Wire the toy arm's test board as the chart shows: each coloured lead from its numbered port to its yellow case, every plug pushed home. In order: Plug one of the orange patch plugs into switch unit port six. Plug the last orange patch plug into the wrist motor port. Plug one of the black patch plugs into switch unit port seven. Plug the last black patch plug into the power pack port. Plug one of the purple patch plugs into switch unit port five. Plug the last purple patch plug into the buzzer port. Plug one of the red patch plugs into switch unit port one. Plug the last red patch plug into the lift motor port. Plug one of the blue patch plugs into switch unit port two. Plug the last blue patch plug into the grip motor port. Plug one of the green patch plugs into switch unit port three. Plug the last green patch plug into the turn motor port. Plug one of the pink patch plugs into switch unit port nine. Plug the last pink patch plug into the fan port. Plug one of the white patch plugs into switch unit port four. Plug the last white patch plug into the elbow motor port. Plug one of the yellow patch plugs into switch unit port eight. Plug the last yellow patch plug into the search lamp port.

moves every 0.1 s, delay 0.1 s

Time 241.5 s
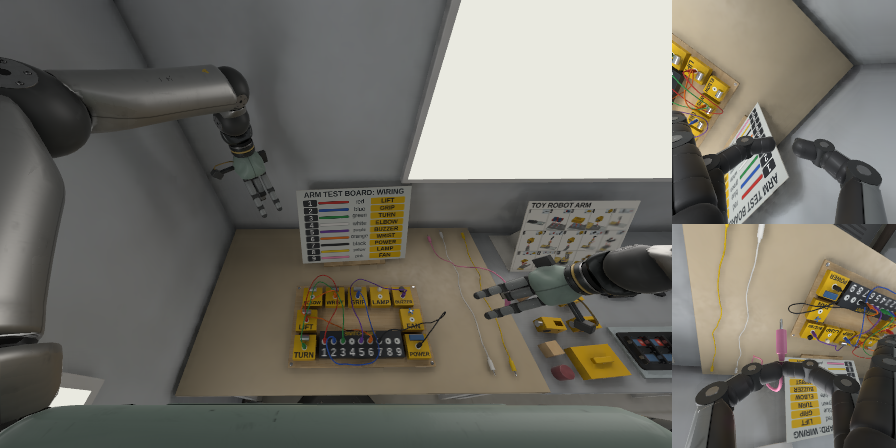C549 R604633312473592528411487456000t500490629i523602629m500504631r477602629e642558220 L437618380501600500443501582016t500518629i523397629m500484631r477397629e411527312 E500549

R498460529523488495500
R496469524517491496500
R484490520509493497500
R469512516502494499500
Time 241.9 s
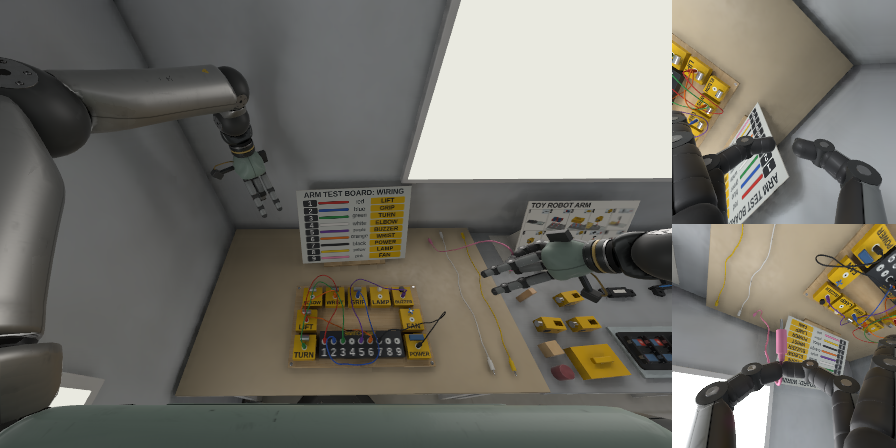C549 R604616326472581552421511440000t500490629i523603629m500504631r477603629e641559216 L437618380501600500443501582016t500518629i523397629m500484631r477397629e411528312 E500549

R457526513498493500500
R451530511496492499500
R448532505496491499500
R449533498496491499500
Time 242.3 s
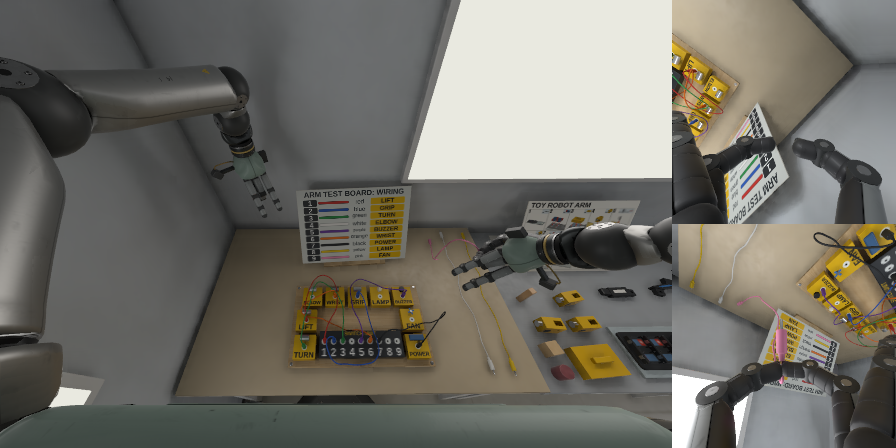C549 R587625332467582547428511431000t500490629i523603629m500504631r477603629e643556231 L437618380501600500443501582016t500518629i523397629m500484631r477397629e411528312 E500549

R450534492497491500500
R450534489497490500500e494501546
R452533485497490500500e491501546
R453532480497491500500
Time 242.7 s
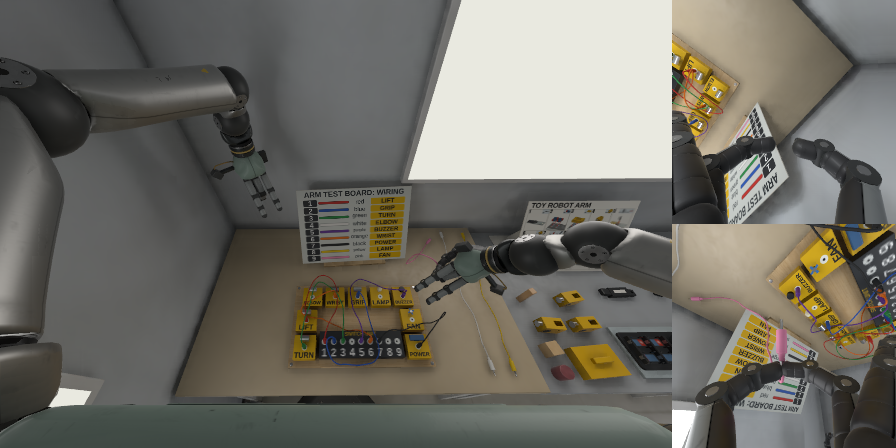C549 R566641330462585538439508421000t500490629i523603629m500504631r477603629e642556250 L438618380501600500443501582016t500518629i523397629m500484631r477397629e410527312 E500549

R458528470497491501500
R463525459497490501500
R472522452497490501500
R479522450498491502500
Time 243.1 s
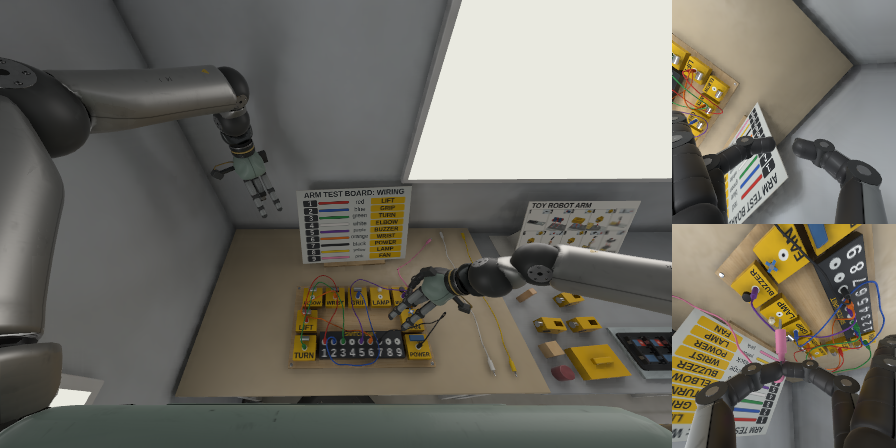C549 R547654317457586527451503413000t500490629i523603629m500504631r477603629e638559263 L438618380501600500443501582016t500518629i523397629m500484631r477397629e411527312 E500549

R484532457498492502500
R489543469498493501500e492520514
R495546484499495501500e491522514
R499540496e492521510
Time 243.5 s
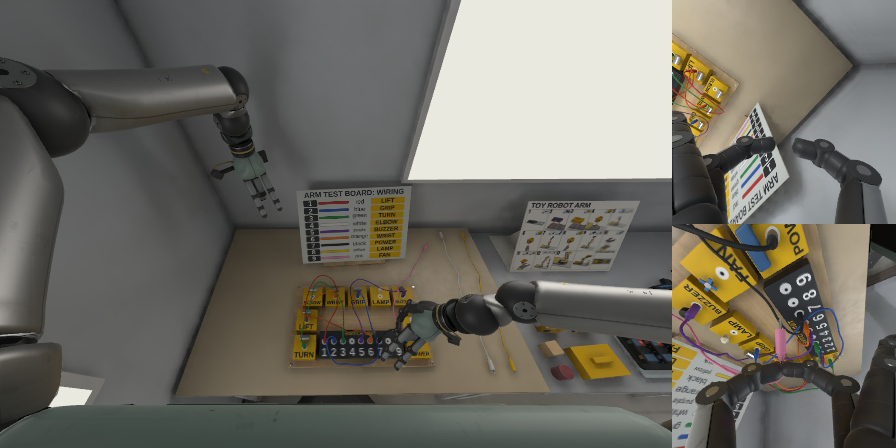C549 R540668300452586519462499408000t500490629i523603629m500504631r477603629e636566267 L438618380501600500443501582016t500518629i523397629m500484631r477397629e411527313 E500549

R500524498e494514506
Re498505502
hold
hold
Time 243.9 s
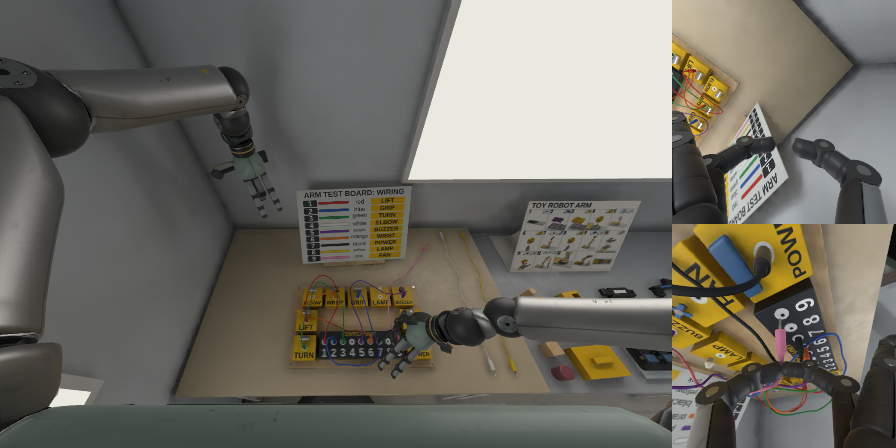C549 R540679299451586518464499407000t500490629i523603629m500504631r477603629e634572268 L438618380501600500443501582016t500518629i523397629m500484631r477397629e411527312 E500549

hold
hold
R499502499499500502500
R499505499499501503500
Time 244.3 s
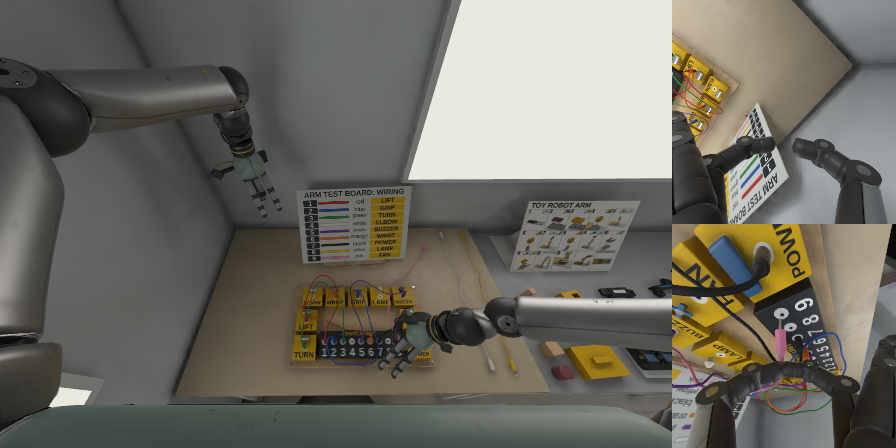C549 R540679299451586518463499407000t500490629i523603629m500504631r477603629e634572268 L438618380501600500443501582016t500518629i523397629m500484631r477397629e411527312 E500549

R497506499499501502500
R495506501
R494506502
R494506501
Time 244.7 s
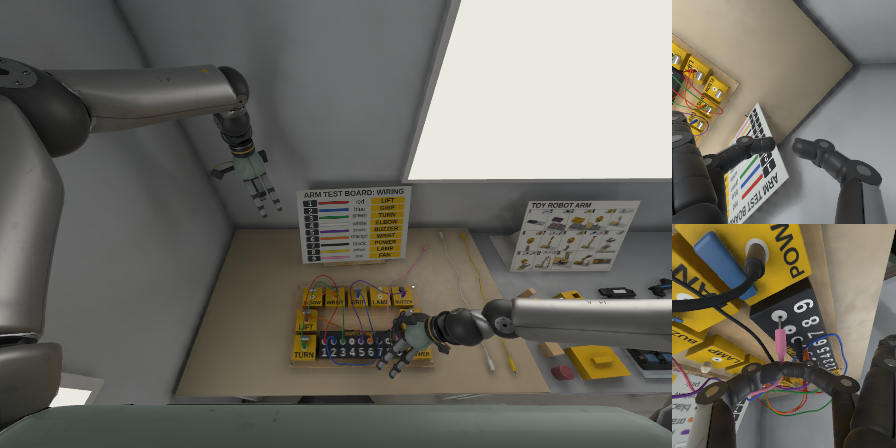C549 R538682299449584517463496407000t500490629i523603629m500504631r477603629e633574270 L438618380501600500443501582016t500518629i523397629m500484631r477397629e411527312 E500549

R498503500
R503500498
R506498495
R507497494
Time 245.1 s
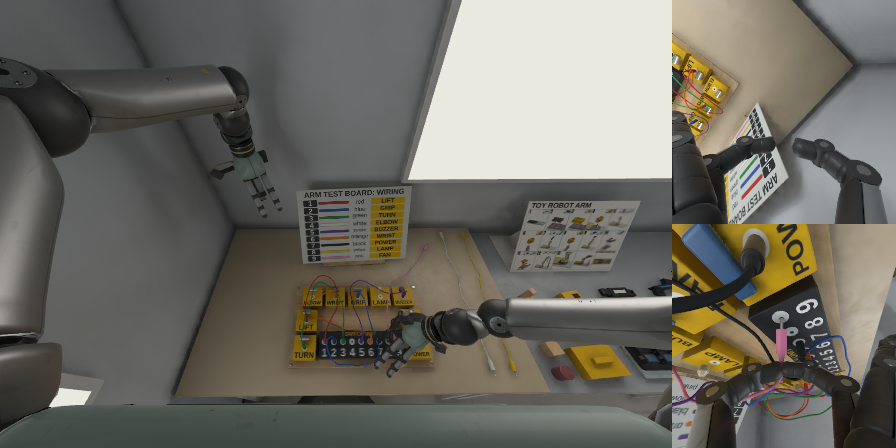C549 R538683299449584517463496407000t500490629i523603629m500504631r477603629e632575270 L438618380501600500443501582016t500518629i523397629m500484631r477397629e411527312 E500549

R509497493501500501500
R509499494502500502500
R506500495501500502500
hold
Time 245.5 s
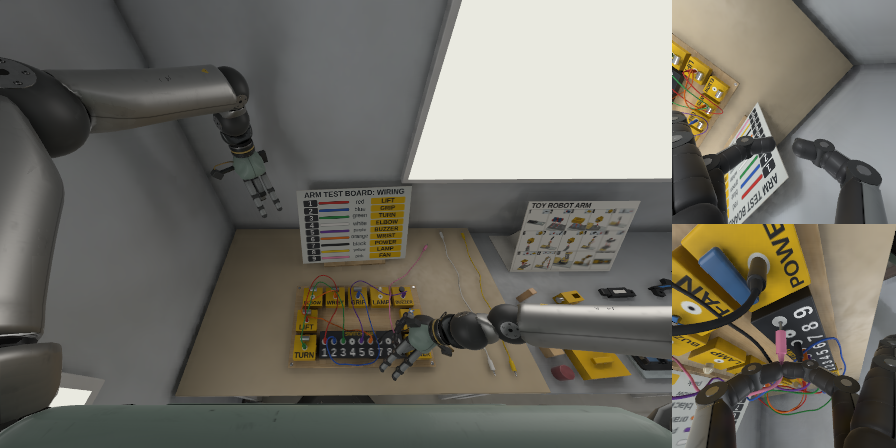C549 R541682298448583519463497407000t500490629i523603629m500504631r477603629e635573266 L438618380501600500443501582016t500518629i523397629m500484631r477397629e411527312 E500549

hold
hold
R504502496502500503500
R508503494503500506500
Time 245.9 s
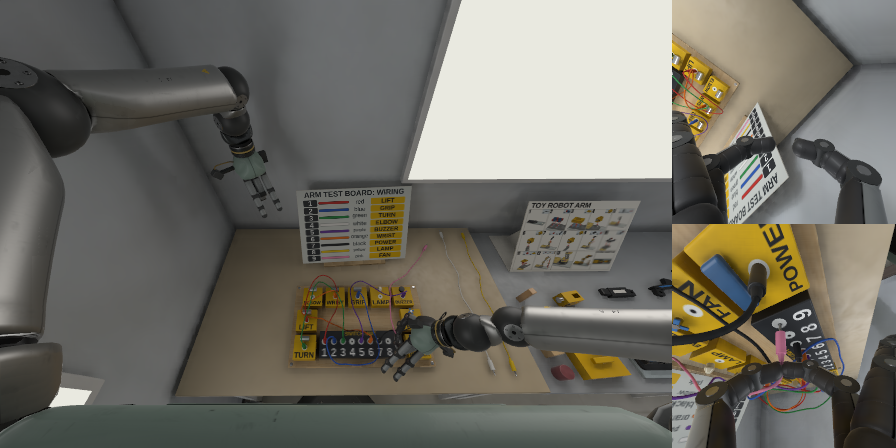C549 R541682297447583519463497407000t500490629i523603629m500504631r477603629e635573265 L438618380501600500443501582016t500518629i523397629m500484631r477397629e411527312 E500549

R509506493503500505500
R505509495e501506493
R501509497
R501510498
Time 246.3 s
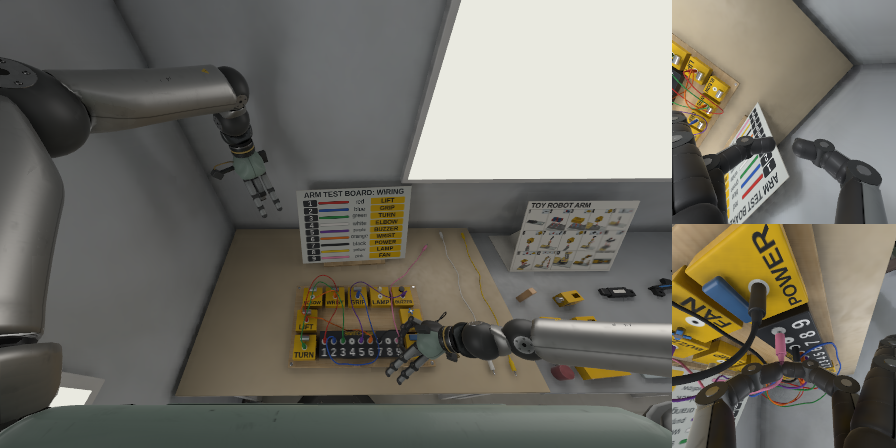C549 R544683296442578522463498407000t500490628i523603629m500505631r477603629e637573260 L437618380501600500443501582016t500518629i523397629m500484631r477397629e411528312 E500549

R500510499
R499509499
R500507498
R500507498
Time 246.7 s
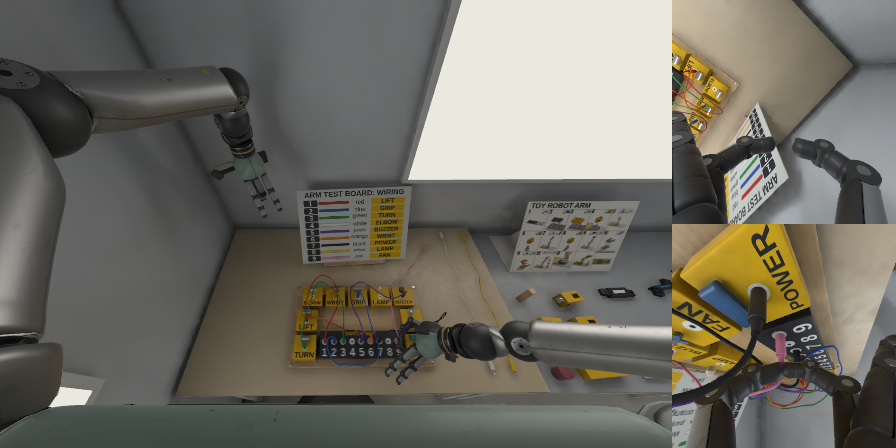C549 R544685296441578522463499407000t500490627i523603629m500505630r477603629e637575260 L438618380501600500443501582016t500518629i523397629m500484631r477397629e411528312 E500549

hold
hold
hold
R500503499t500497502i500501499m500507501r500501499
R499500500t500492502m500512501
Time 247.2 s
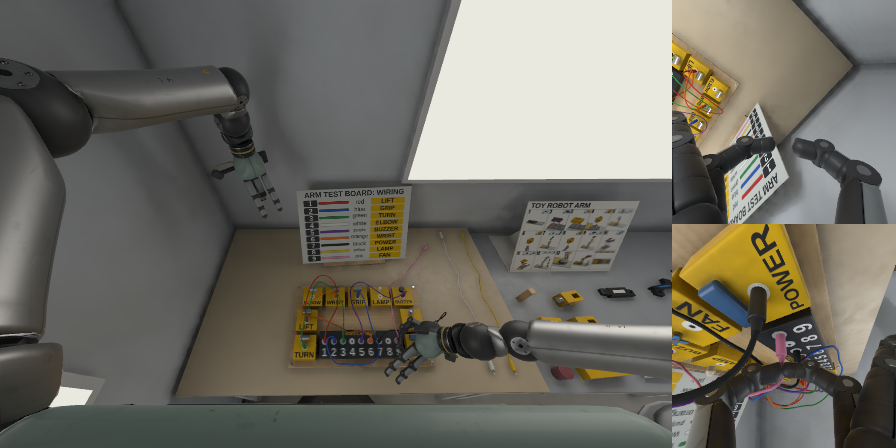C549 R544685296442578522463499407000t500490627i523603629m500505630r477603629e637575261 L438618380501600500443501582016t500518629i523397629m500484631r477397629e411528313 E500549

R499499500t500489503i500501499m500515501r500501499
Rt500489502i500501499r500501499
R499497499t500496500m500503500
R501494499499500500500t500500499m500498500r500501499
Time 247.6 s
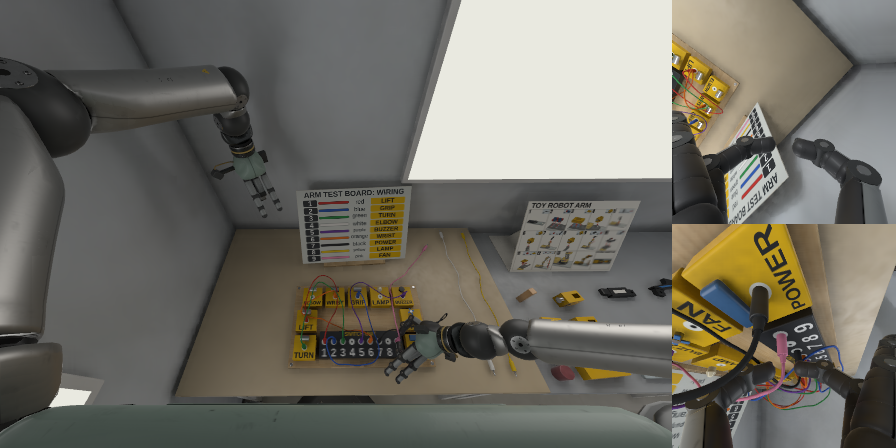C549 R544685296442578521463498407020t500481630i523602630m500519631r477602629e636575260 L438618380501600500443501582016t500518629i523397629m500484631r477397629e411528312 E500549

R511484505497499500500
R523473513494498500500
R531465521492497499500
R533461526491495498500
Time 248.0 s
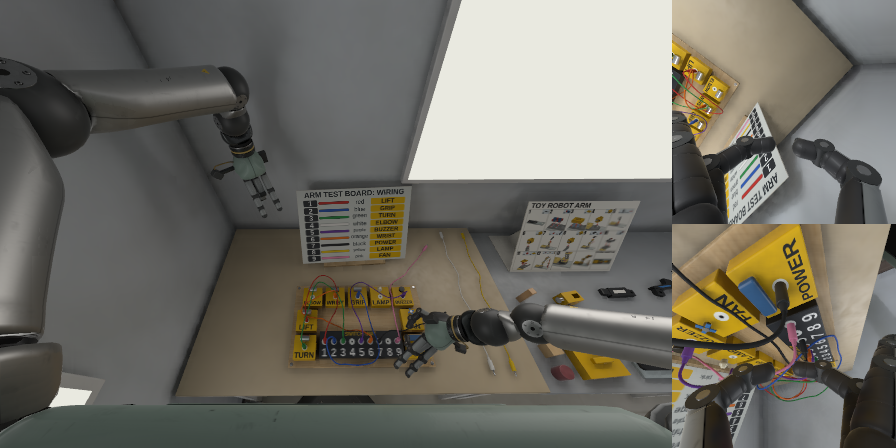C549 R550677300442580516465492407017t500482628i523602630m500516631r477602630e639569257 L438618380501600500443501582016t500518629i523397629m500484631r477397629e411528312 E500549

R529456528497493494500
R523456529504490490500
R526469535510486485500
R532486542512483482500
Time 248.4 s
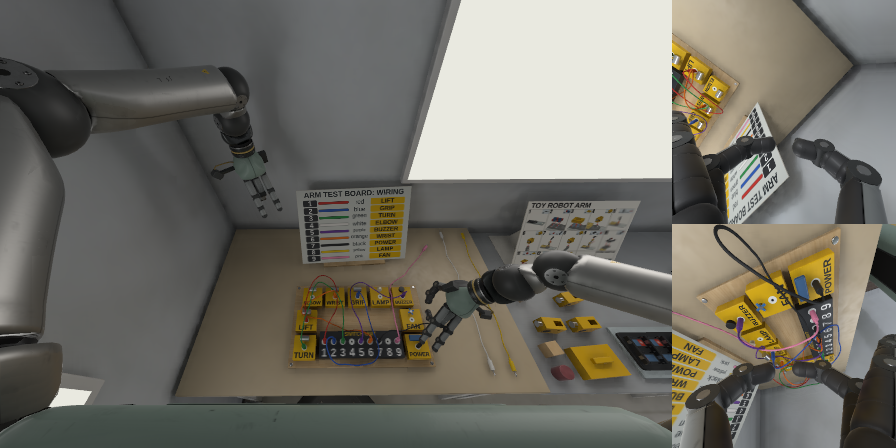C549 R563659312449586509475496403016t500482628i523602630m500516631r477602630e641561253 L438618380501600500443501582016t500518629i523397629m500484631r477397629e411528312 E500549

R536498547513481480500
R537503548512481479500e489495535
R535506547510481478500
R533506549509480478500
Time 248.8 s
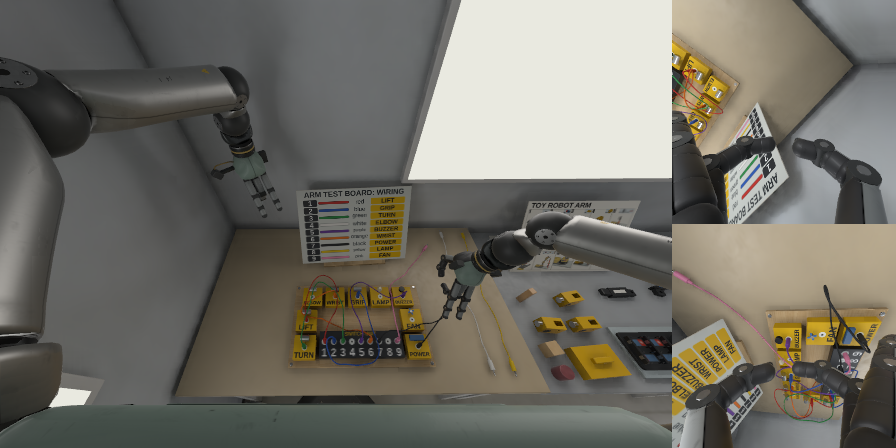C549 R579658332472595515505516401016t500482628i523602630m500516631r477602630e638558264 L437618380501600500443501582016t500518629i523397629m500484631r477397629e411527312 E500549

R526508551508480478500
R519510555507480477500
R511512558506479477500e460500558
R504514559504479477500
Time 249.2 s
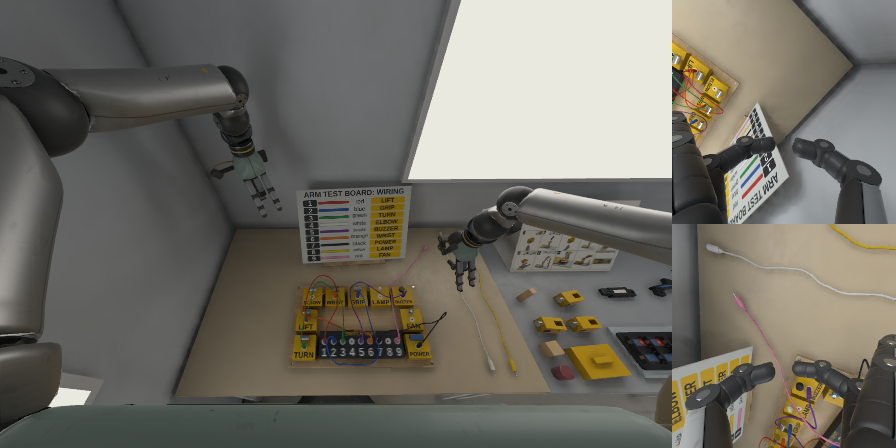C549 R590663355498598520539519410016t500482628i523602630m500516631r477602630e629558282 L437618380501600500443501582016t500518629i523397629m500484631r477397629e410527312 E500549

R500517558503480476500
R497523554502480476500
R496535542501482477500
R497545529500484479500
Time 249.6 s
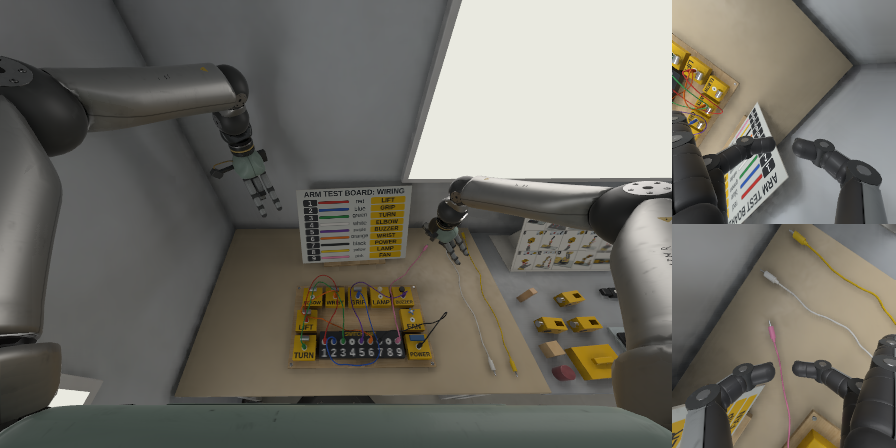C549 R591672379523594526568503427016t500482628i523602630m500516631r477602630e607560303 L438617380501600500443501582016t500518629i523397629m500484631r477397629e411527311 E500549

R498546514500488485500
R498540504500493491500
R499525499
hold
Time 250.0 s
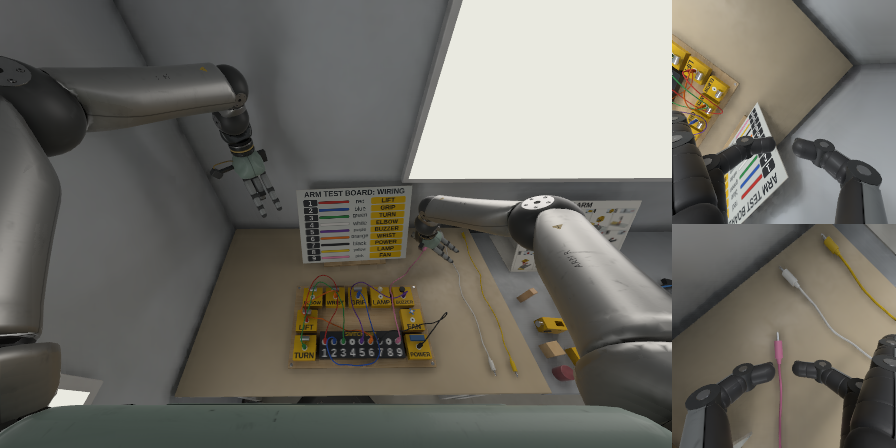C549 R591690384536589528577488438016t500482628i523602630m500516631r477602630e588574312 L438617380501600500443501582016t500518629i523397629m500484631r477397629e411527311 E500549

hold
hold
hold
R498509497500501500500
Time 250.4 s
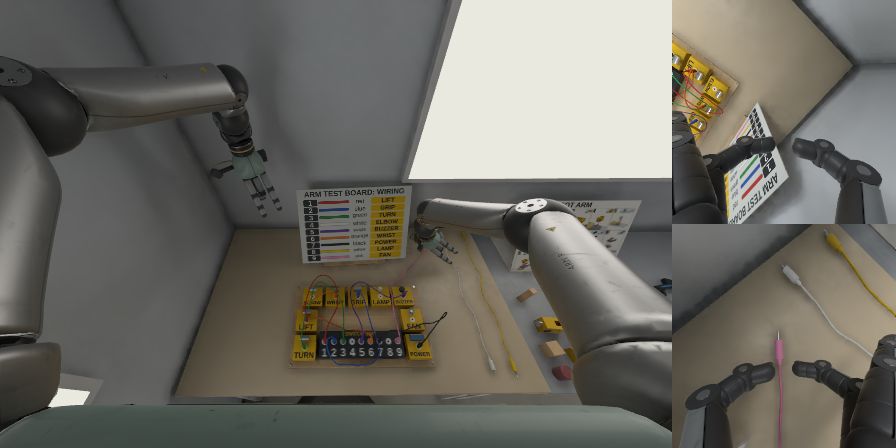C549 R590691385536588529577489438016t500482628i523602630m500516631r477602630e586576312 L438617380501600500443501582016t500518629i523397629m500484631r477397629e410527311 E500549

R496518496500502500500
R495520496500502500500
R497516498501502500500
R499513498
